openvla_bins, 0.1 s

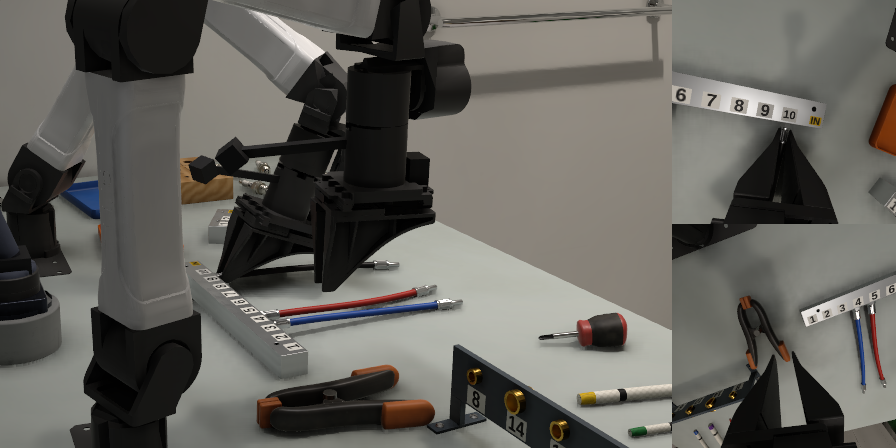R -10 48 1046, -4 96 29, -30 -29 91, 21. L -132 57 1338, -38 91 16, -46 -34 82, 10. Camera 1278, 2 -95 -30

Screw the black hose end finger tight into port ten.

128 128 128 128 128 128 71 128 128 129 92 131 111 0
